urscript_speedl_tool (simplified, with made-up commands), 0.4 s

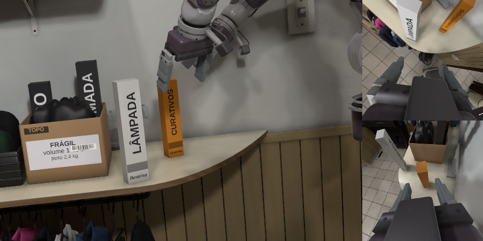R 14 205 1642, -70 64 -32, -42 0 91, 64. L -17 197 1322, -26 86 44, 80 -6 59, 94. Camera 449, -2 21 98, 100 9 0

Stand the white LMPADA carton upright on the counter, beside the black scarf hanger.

right: speedl(in_tool([0.001, 0.000, 0.002, 0.00, 0.00, 0.00]), a=5)
right: rq_move(82)
left: speedl(in_tool([0.129, -0.106, 0.033, -0.14, 0.54, 0.29]), a=5)
left: rq_move(0)
